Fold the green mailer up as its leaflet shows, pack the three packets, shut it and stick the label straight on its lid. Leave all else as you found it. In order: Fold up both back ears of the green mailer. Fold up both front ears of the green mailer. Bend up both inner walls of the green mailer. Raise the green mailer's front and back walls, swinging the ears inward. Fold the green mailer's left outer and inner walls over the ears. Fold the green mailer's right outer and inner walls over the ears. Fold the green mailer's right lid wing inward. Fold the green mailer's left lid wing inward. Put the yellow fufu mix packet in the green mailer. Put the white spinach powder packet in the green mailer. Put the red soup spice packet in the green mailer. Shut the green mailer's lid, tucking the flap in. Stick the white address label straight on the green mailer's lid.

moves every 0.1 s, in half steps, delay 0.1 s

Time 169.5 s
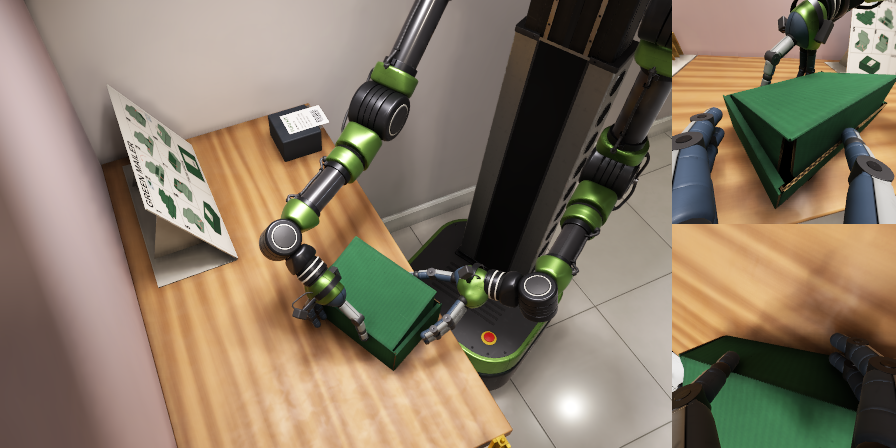C551 R496769401527594478422534552100t500441645i512558647m488558647e517700490 L537761409408535483481500598126t500574646i512426646m488426646e640727471

R502480501504500507500t500508500i500492500m500492500
R502462499510500517500t500513500i500488500m500488500
R503438495517498529500t500512500i500488500m500488500 Lt500498500
R507424496521498537500t500503500i500498500m500498500 L502498501
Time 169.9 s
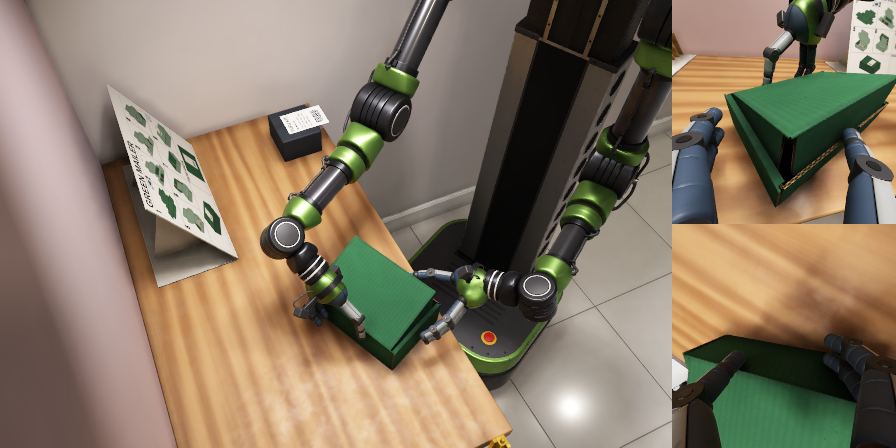C551 R496767401522596481420529553082t500450645i512549647m488549647e518701490 L537761409408535482481500598126t500574646i512426646m488426646e640727471

R519426505514500541500t500507500i500495500m500495500 Lt500499500
R536438522501502544500t500510500i500492500m500492500 Lt500501500
R553458543489504543500
R563468560482502539500t500497500i500501500m500499500
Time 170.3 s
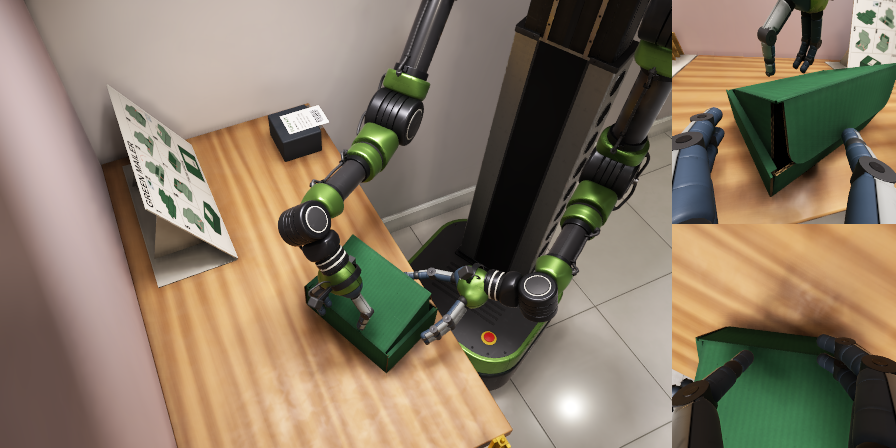C551 R498757402501599487416508554065t500459645i512542647m488542647e525706492 L537761409408535482481500598126t500575646i512426646m488426646e640727471

R564478571485502527500t500494500i500503500m500503500
R557488575m500504500
R544508561m500503500 L501498504
R528526543t500498500i500501500 L505496505
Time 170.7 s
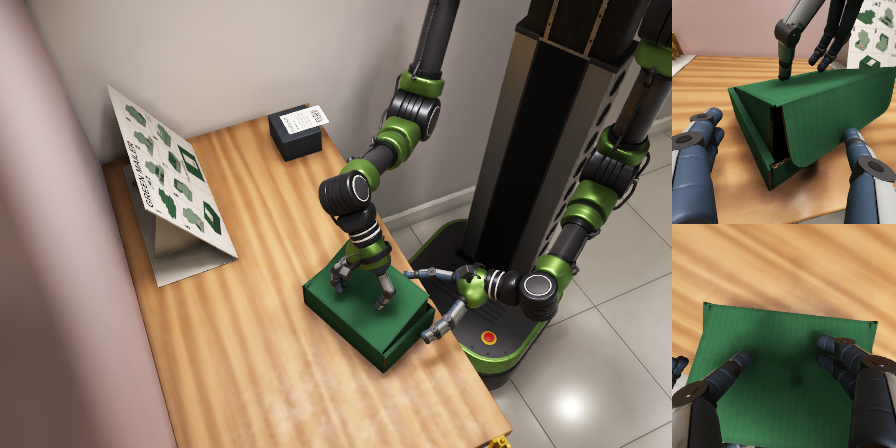C551 R506753410487597480416500555070t500456645i512543647m488543647e537717506 L537761409408535482481500598126t500576645i512426646m488426646e640727471

R519536524 L511492511
R513540514 L519488515
R508540508 L523480514
R505536505 L525472509
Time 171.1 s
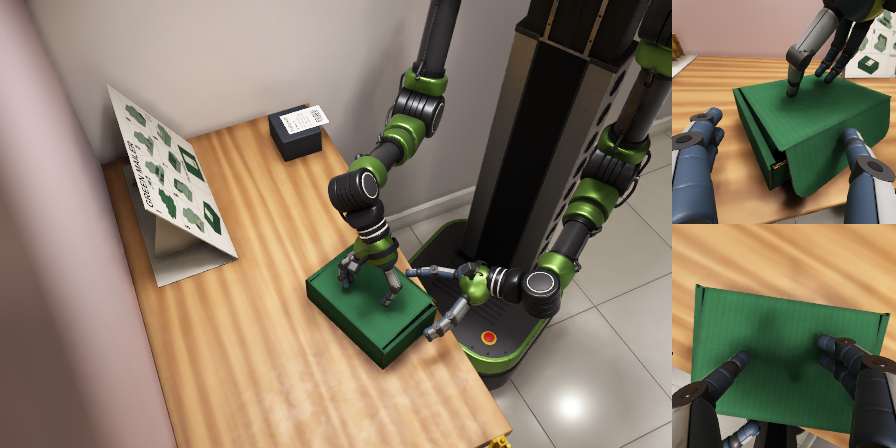C551 R510757415486597480416499555073t500454645i512544647m488545646e541720512 L539760410408535482481500598126t500575646i512426646m488426646e641726473

R503530505t500501500 L524464502t500500499
Rm500499501 L523464500
R501526504 L515472498
Rm500498502 Lt500501500
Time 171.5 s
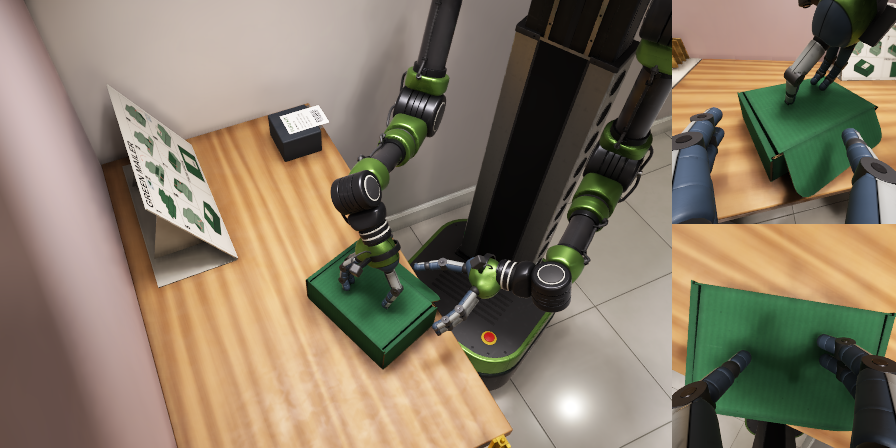C551 R510759415485597480416498555073t500455645i512544647m488546645e541720512 L542755411408535482481500598126t500574645i512426646m488426646e643726476

Rm500497502
Rm500497503
Rm500496503
hold
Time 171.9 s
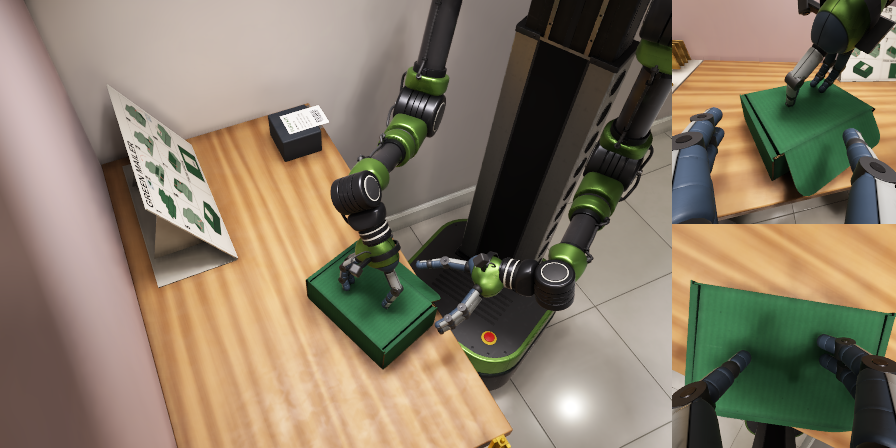C551 R510759415485597480416498555073t500455645i512544647m488546645e541720512 L543753411408535482481500598126t500575645i512426646m488426646e643726476

Rm500496503
Rm500495503
Rt500501501 L498500501
L496500501
hold
Rm500494502
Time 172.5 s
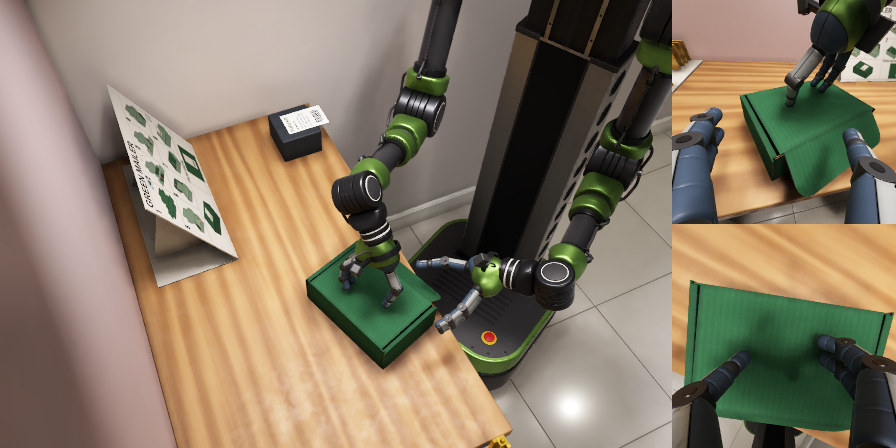C551 R510758415484597481416497555073t500454646i512544647m488546646e541720512 L543753411408535482481500598126t500575645i512426646m488426646e643726476

hold
hold
Rm500494502 L497514505500504500500
R501524504 L495532511500508500500
R501510504m500493502 L491552518500514500500
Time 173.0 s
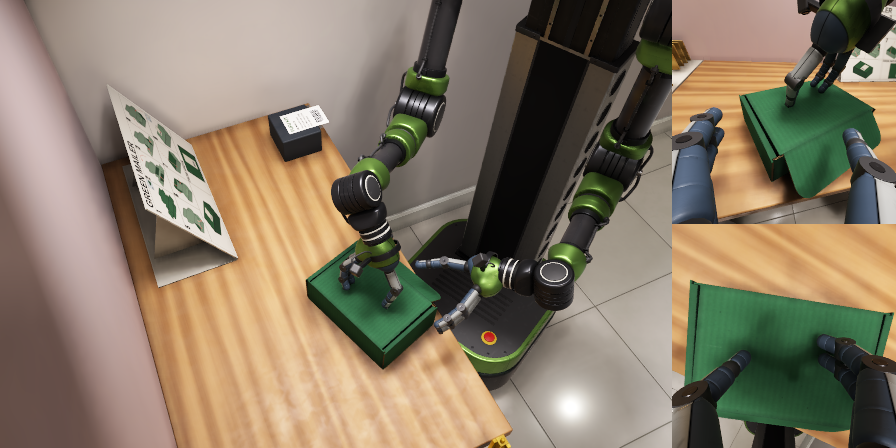C551 R510758415484597480416497555073t500454646i512544647m488545647e541720512 L543753411408535482481500598126t500575645i512426646m488426646e643726476

R501492504t500502500 L490566522501518498500
R501476504 L486562515501516498500
R499460502t500495499i500505500m500499501 L486550507
R495460495494494490500t500486500i500514500m500512501 L489528503500506500500
